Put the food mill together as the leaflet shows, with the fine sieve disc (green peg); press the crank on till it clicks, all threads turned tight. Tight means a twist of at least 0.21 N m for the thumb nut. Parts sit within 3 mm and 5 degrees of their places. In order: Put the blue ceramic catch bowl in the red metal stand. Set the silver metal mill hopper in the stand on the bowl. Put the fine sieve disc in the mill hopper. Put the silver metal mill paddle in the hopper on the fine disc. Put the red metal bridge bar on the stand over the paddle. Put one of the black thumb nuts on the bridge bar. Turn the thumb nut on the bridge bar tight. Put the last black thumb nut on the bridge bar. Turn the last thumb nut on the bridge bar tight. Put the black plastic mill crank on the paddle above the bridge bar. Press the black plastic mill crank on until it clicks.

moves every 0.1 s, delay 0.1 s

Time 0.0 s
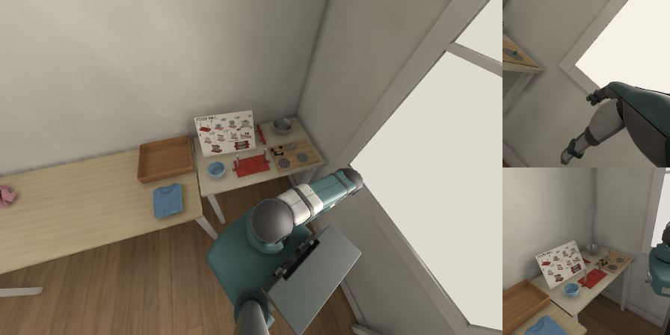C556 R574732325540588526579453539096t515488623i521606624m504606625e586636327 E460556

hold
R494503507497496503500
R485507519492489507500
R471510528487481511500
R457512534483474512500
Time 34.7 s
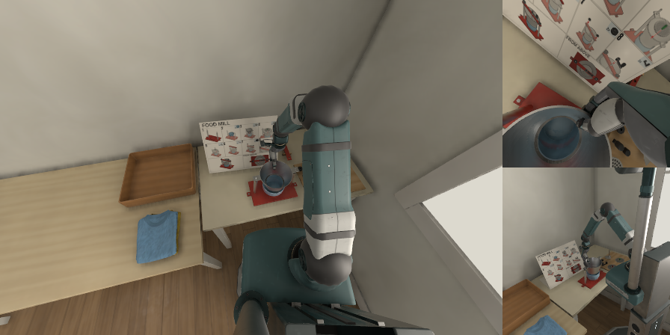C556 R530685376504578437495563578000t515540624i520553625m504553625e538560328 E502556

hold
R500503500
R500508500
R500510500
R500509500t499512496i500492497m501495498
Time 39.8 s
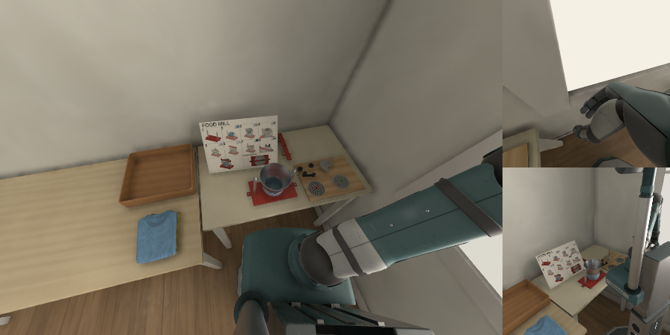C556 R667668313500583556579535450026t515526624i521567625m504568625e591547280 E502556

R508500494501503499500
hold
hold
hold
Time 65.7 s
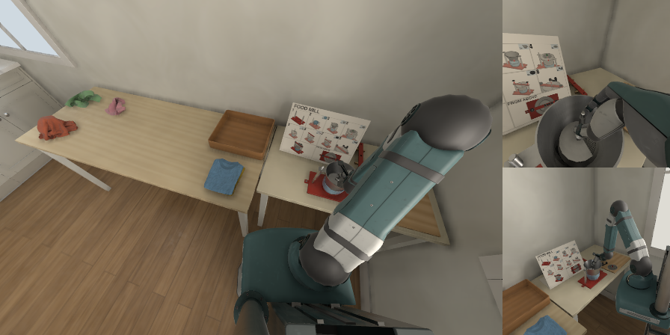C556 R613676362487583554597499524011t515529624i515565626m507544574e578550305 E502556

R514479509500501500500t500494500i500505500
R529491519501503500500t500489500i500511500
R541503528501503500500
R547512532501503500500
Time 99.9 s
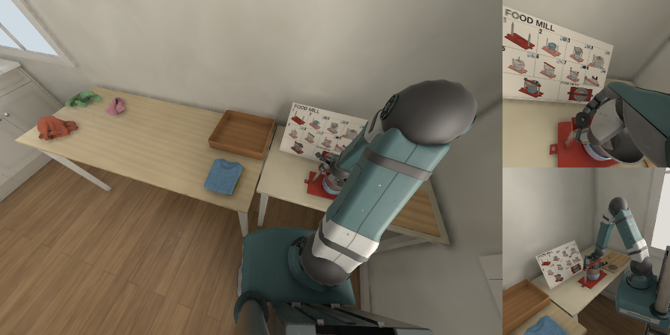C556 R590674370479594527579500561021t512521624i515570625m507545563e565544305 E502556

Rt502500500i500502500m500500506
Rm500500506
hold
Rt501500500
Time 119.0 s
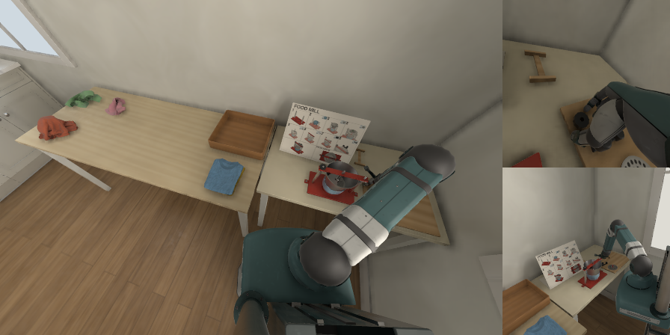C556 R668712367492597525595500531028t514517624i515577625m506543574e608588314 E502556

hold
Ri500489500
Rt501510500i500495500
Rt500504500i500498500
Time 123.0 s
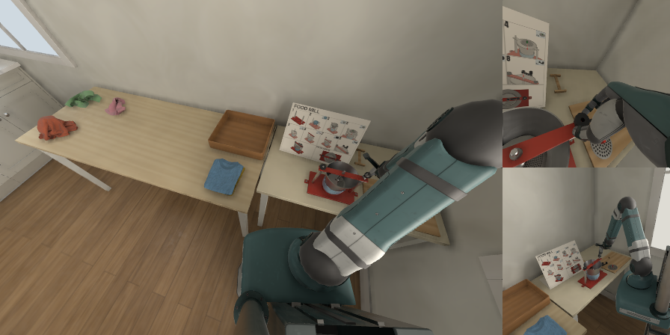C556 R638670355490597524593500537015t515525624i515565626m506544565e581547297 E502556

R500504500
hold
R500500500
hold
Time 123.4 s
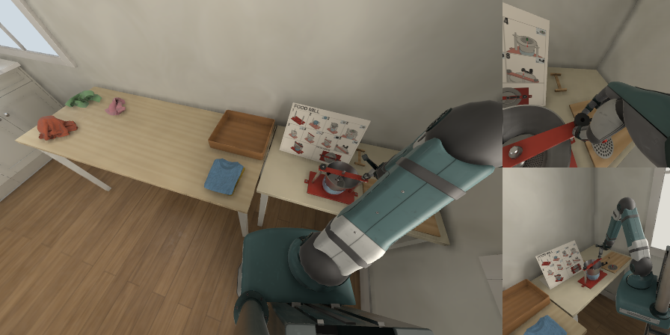C556 R637671355490597524593500537016t515524624i515565626m506544565e581547297 E502556

R500500499502502500500
R500500498506506501500
R500503498506507501500
R500507499
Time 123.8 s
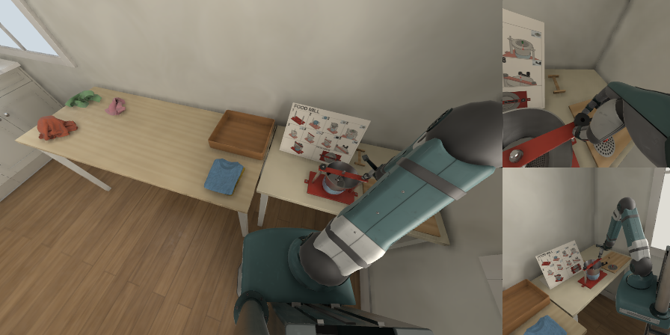C556 R637671355491595530595499532016t515524624i515565626m506544565e581547297 E502556

R500508500
R501504500
Rt501507499i501494499
Rt501508498i501493498m500500499
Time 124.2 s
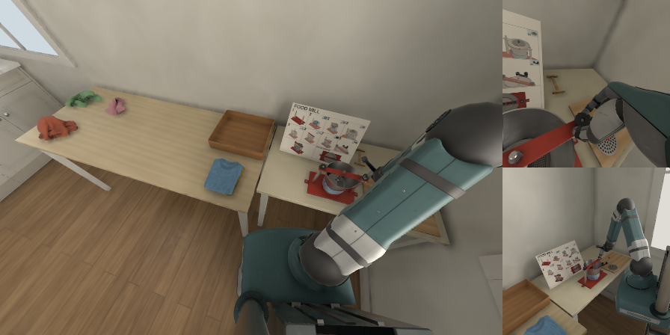C556 R638673355491595531595499530015t515524624i516564625m506544565e583548298 E502556

Rt501510498i501491498
R500502500501501501500i501491497m500500498
R499502500501502502500t500511498i501491497
R499502500501502502500t500505499i500495499m500501500
Rt500499500i500500501m500500501
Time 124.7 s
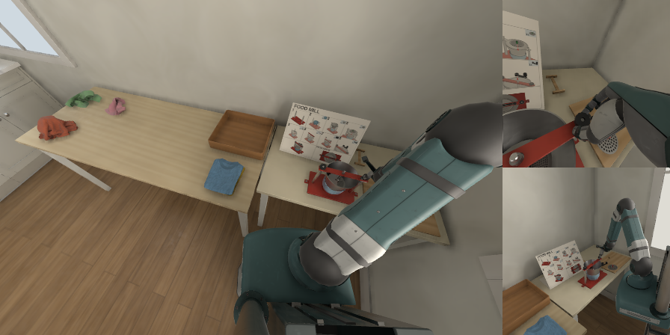C556 R637673355490594532596500528015t515525624i516565625m507545563e583548298 E502556

Rt500497500i500502500
R500502500500500500500t501495500i501503500
Rt500495500i500504499
Rt500498500i500503500
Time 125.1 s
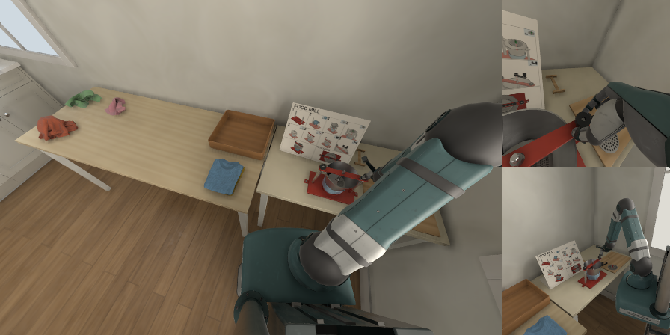C556 R637674355490594533596500527020t515521624i516567625m507545564e583549298 E502556

Ri500504500m500499505
Rt500501500i500503500m500500506
Rm500500506
Rm500500505
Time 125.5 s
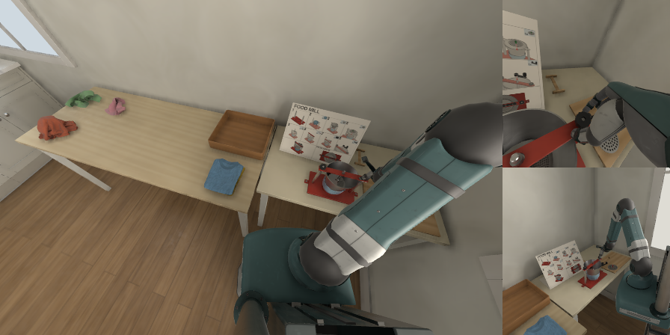C556 R637674355490594533596500527023t515520624i516572625m507544569e583549298 E502556

Rm500499504
hold
R500499501495494498500
R500499503486482494500
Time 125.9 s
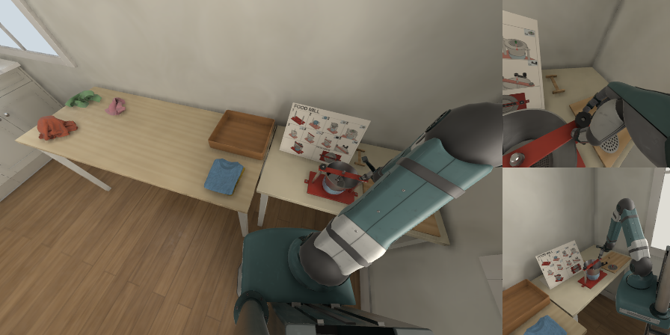C556 R637674355490594532596500528022t515520624i516572625m507543573e583549298 E502556

R499498504481473490500t500502500i500499500
R498499504480469488500t500506499i500495499m500500499
R496499502485476490500t500501500i500499500m500501501
R494500497493489496500t500504500i500496500m500500499
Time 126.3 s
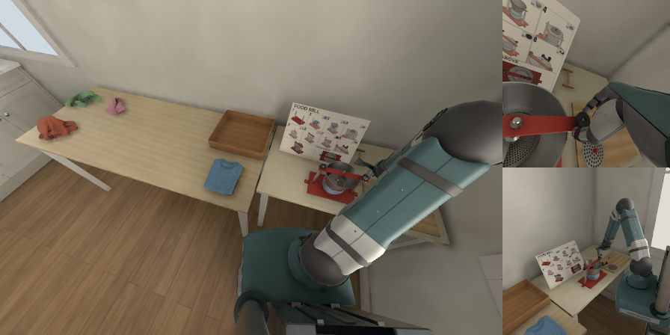C556 R637674355498600503578500563018t515524624i516570625m507543573e582548299 E502556

R496500489498499499500t500499500i500501500m500500501
R501500479500504500500t500504499i500496499m500500499
R511501485500504500500t501507499i501490498m500500497
R525501508t500507499
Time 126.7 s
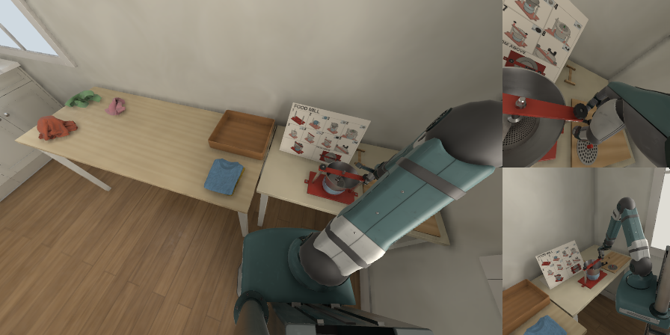C556 R637674349500600500576500565018t515525624i515573625m507543573e581547297 E502556

R521501522500500500500t500505499i501493499m500500497
R497501519500497500500t500504499i500495499m500500497
R482499517500495500500t502495502i499505502m500500502
R483499523500495500500t506494502m500501504
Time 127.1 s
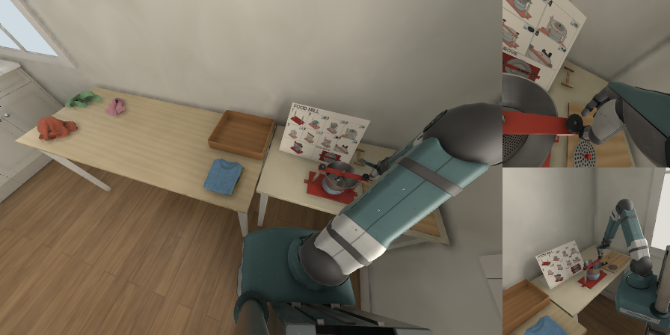C556 R640674356500600499574501567009t504529622i516562623m507543569e583550300 E502556

R482500517501496500500t514497502
R473500496501498499500t517509501m500500502
R480500479501501500500t511510500m500500502
R504499479500504500500t503505500
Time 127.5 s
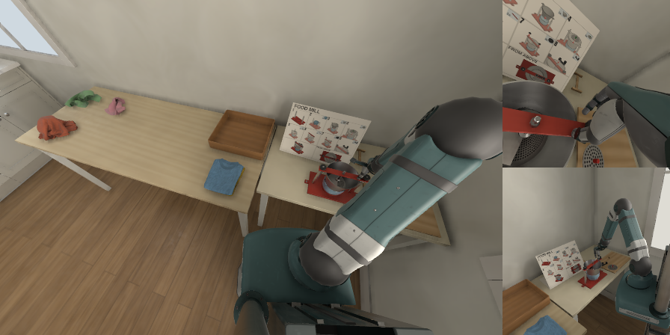C556 R631674357500600500571500570019t516522625i516568626m507544573e580548300 E502556

R518501483500506500500t498502500
R518502476499507501500
R518501481499505501500i499494499
R526499505500502500500i499492498
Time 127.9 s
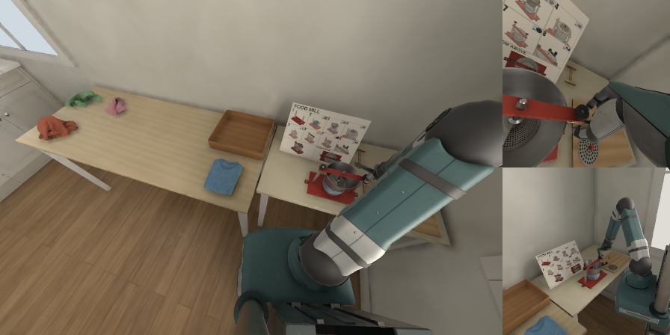C556 R637674349499600500576501564018t516525625i515573626m507544574e580547297 E502556

R520500522500499499500i499497499
R498501520500496500500i499500500
R483499516500495500500i500501500
R483499522501495500500
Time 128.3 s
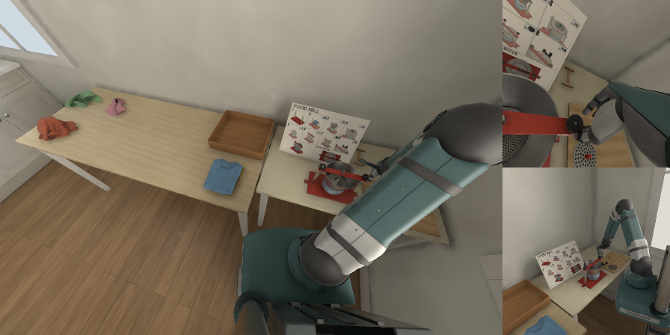C556 R640674356499600499574501567020t507521624i515568625m507544574e583550300 E502556

R483500517501496500500t510508499
R475500495t510514498
R481500478500500500500t506511498
R502499480500503500500
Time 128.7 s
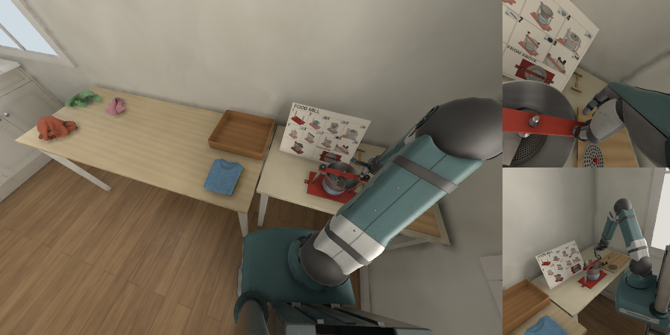C556 R631674357499600500571501570015t516526624i515568625m507544575e580548300 E502556

R517501484500506500500t499499501
R518502476500507500500t497496501
R510501472500506500500
Rt498498500i500492499
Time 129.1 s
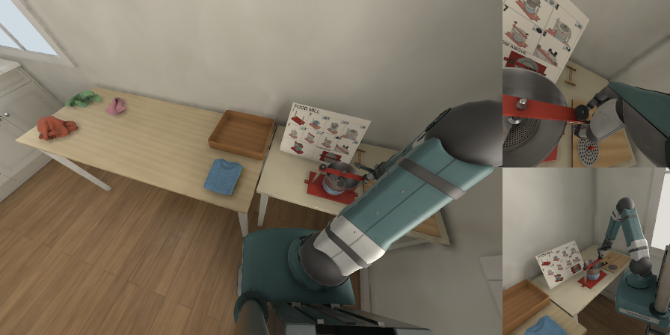C556 R636674349500600500576500565017t517526624i515573626m507544574e580547297 E502556

Ri500496500
Ri500499500
Ri500501500
R500499499i500501500
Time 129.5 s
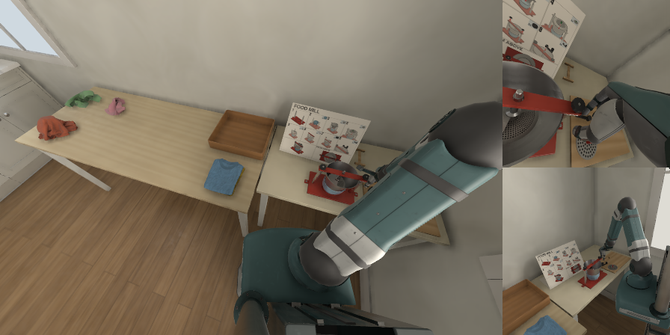C556 R637674347500600500577500563016t515525624i515568625m507544574e581547296 E502556

hold
R499499500
hold
hold
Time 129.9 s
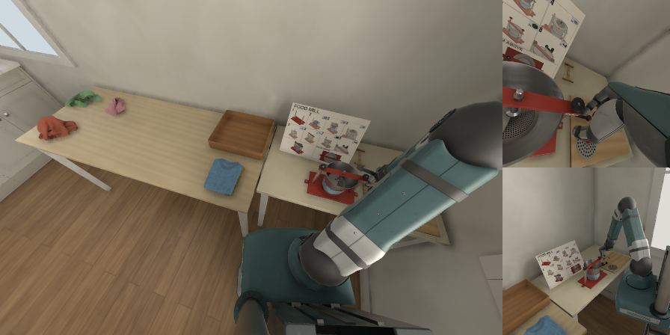C556 R637674347500600500577500563016t515525624i515568625m507544575e581546296 E502556

hold
hold
R516500514
R527500527500499500500
R511501525500497500500
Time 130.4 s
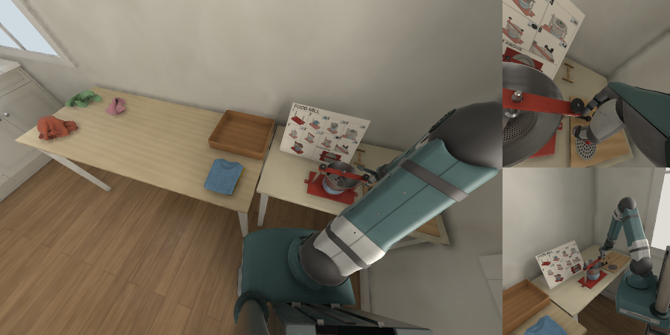C556 R639674349500600500577500563016t515525624i515568625m507544575e583547297 E502556

R487500517500495500500
R480498519500494500500
R483500523500495500500t508504500
R480500507501497500500t511511500
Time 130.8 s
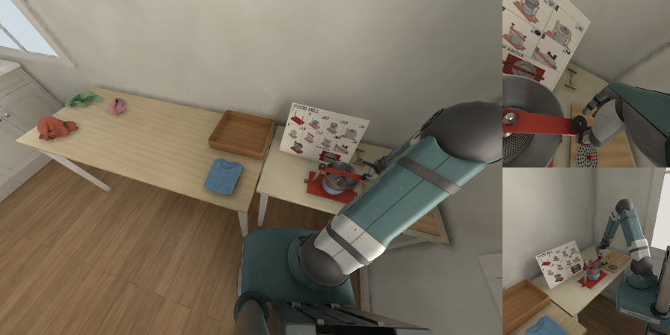C556 R638674358499600499573501568025t505516624i515568625m507544575e583550302 E502556

R475500483t509513499
R490499476501502500500t504504500
R512499483500505500500t500499500
R519501482500506500500
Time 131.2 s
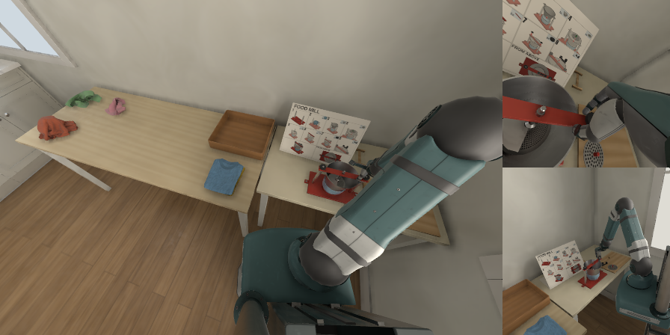C556 R632673355500600500572500569015t518527624i516569625m507544575e580547300 E502556

R518501475500506501500t498498500
R522501490500504501500i499492499
R526500516500501500500i500493499
R510502523499498500500i500499500
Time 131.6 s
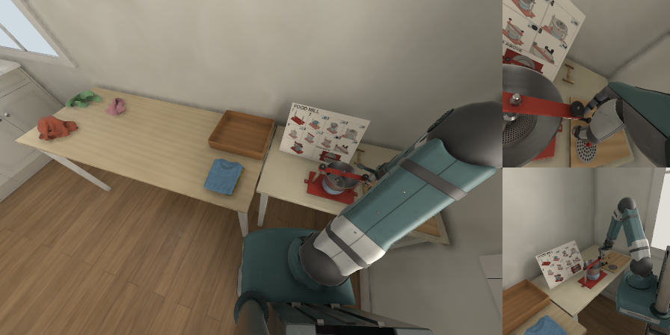C556 R639674350500600500577500564017t516525624i515570625m507544575e583548298 E502556

R488501516500495500500
R481499518501494499500t504503500
R484500523501495500500t508505500
R480500507500497500500t510511500
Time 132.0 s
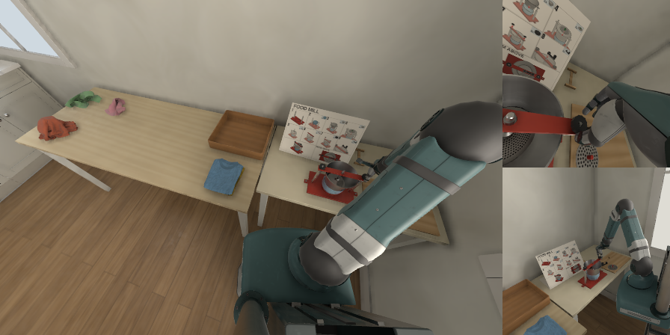C556 R638674358500600500573500568025t507516624i515568625m507544575e583550302 E502556

R475500483t507513499
R489500476500502500500t505507500
R512500483500505500500t502502500
R519501482500506500500t498498500
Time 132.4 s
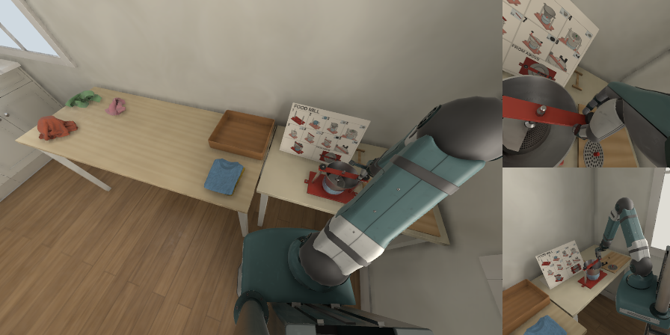C556 R632674355500600500572500570014t518528624i516569626m507544575e580547300 E502556

R518501474500507500500t497496500
R522500490i499492499
R526500516i500493499
R510502524499498500500i500499500
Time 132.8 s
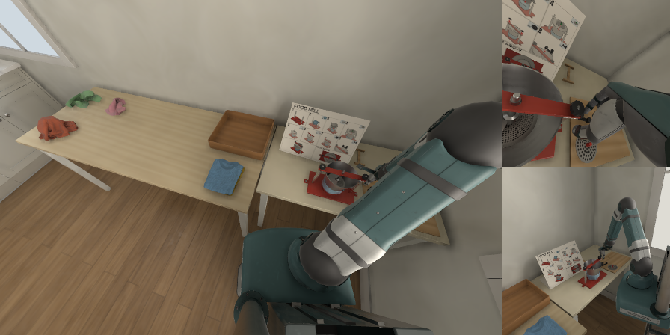C556 R639674350500600501577500564016t516526624i515570625m507544574e583548298 E502556

R489501517500495500500
R482498518500494500500
R484500523500495500500t508505500
R479501507501497500500t511511500
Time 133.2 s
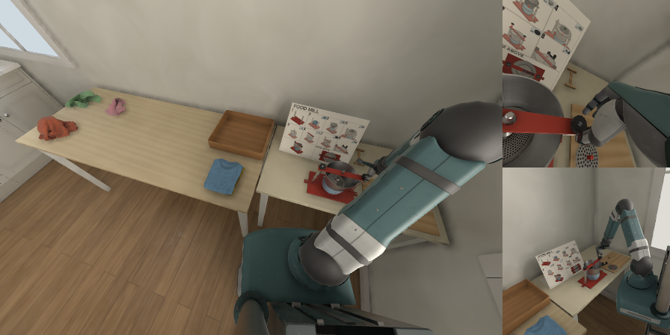C556 R638674358499600499573501568025t506516624i515568625m507544575e583550302 E502556

R475500483t508513499
R490500476500502500500t507508499
R511500483500505500500t503503500
R518502481500506500500t498498501
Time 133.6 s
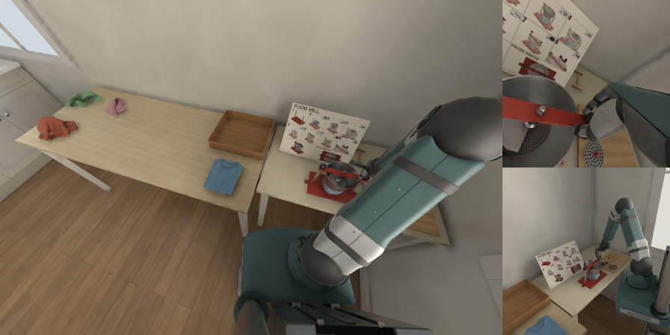C556 R632674355500600500572500569014t518528624i516570626m507544575e580547300 E502556

R517501474500506500500t496496501
R522500491500504500500i499492499
R526500516i500493499
R510502523499498500500t499499500i500499500
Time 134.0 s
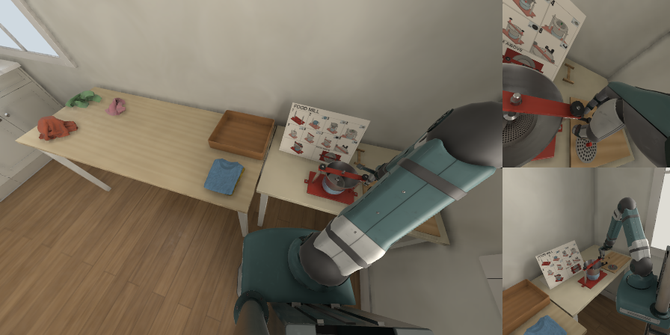C556 R639674350500600500577500564016t516526625i515570626m507544574e583548299 E502556

R488501516500495500500
R481499518500495500500
R484499523500495500500t508504500
R480500507t511510499
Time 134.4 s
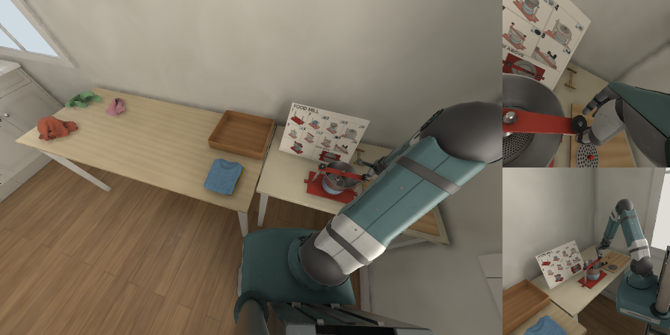C556 R638674358499600499573501568025t506517625i515568626m507544574e583550302 E502556

R475500483t509513498
R490499477501502500500t510512498
R511499483500505500500t503504500
R518501481500506500500t498499501
